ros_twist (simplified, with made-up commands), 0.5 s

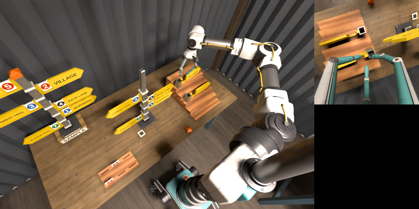R 620 -378 264, -1 11 -99, 74 67 7, 38, tips 0 -26 200, 22 13 200, -22 13 200. Base. Camera 102 274 1104, 41 -34 -84, -60 -80 3

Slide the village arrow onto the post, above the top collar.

twist: {linear: {x: 0.010, y: -0.079, z: -0.052}, angular: {x: -0.05, y: 0.01, z: -0.16}}
gripper: {position: 0.038}
thumb: {thumb_x: 0.000, thumb_y: 0.000, thumb_z: 0.000}
index: {index_x: 0.000, index_y: 0.000, index_z: 0.000}
middle: {middle_x: 0.000, middle_y: 0.000, middle_z: 0.000}
cmd_vel: {linear: {x: 0.000, y: 0.000}, angular: {z: 0.000}}
